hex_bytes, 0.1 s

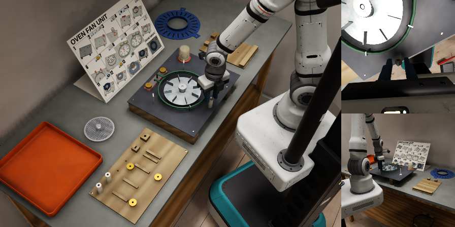R 155 1051 898, 0 100 0, 86 0 52, 28. Base. Camera 1170, 0 79 61, 100 0 0

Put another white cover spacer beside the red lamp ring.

7F4793786800800800B85800800800
